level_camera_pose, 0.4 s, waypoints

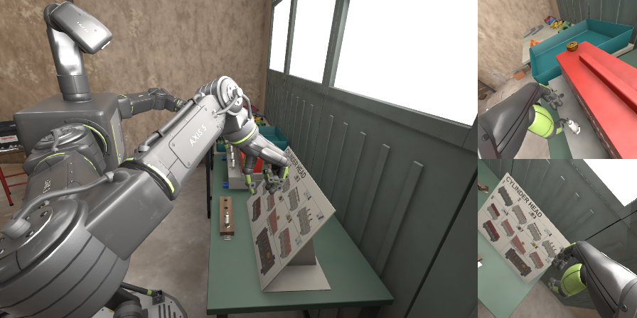R 61 268 454, -1 100 -1, 94 1 34, 25, tips 15 27 124, 24 67 126, 6 67 125, -10 40 66, -21 39 60. L -46 480 1234, 27 96 2, 8 -1 -100, 26, tips 14 -28 123, 23 -69 125, 6 -70 125, -10 -40 66, -21 -39 60. Base. Camera 1403, 1 40 92, 100 -3 0
R515567364499600499594501534025t500500500i500500500m500500500r500500500l500500500 L489620559527596502508499400026t500500500i500500500m500500500r500500500l500500500 B500500500

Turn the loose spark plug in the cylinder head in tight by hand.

R515567363499600499594501534025m500501500 L488620549527596502508500400029t501503501i500499500l500500499
